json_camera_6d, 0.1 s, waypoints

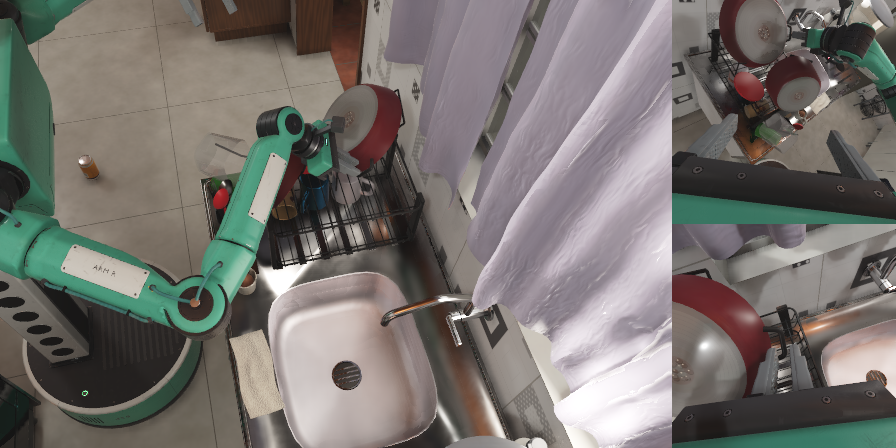R 36 -122 1241, 68 30 67, 11 86 -50, 15. L -258 -449 1232, 44 85 29, -45 49 -75, 110. Camera 2192, 4 -53 -85
{"right": {"position": [0.036, -0.122, 1.241], "rotation": [0.722, -0.412, -0.556, 0.108, 0.861, -0.497], "gripper": 0.015}, "left": {"position": [-0.258, -0.449, 1.232], "rotation": [0.779, -0.196, -0.595, -0.447, 0.491, -0.748], "gripper": 0.110}}

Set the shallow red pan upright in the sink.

{"right": {"position": [0.051, -0.115, 1.255], "rotation": [0.732, -0.411, -0.544, 0.111, 0.859, -0.499], "gripper": 0.014}, "left": {"position": [-0.258, -0.448, 1.231], "rotation": [0.779, -0.196, -0.596, -0.448, 0.491, -0.747], "gripper": 0.110}}
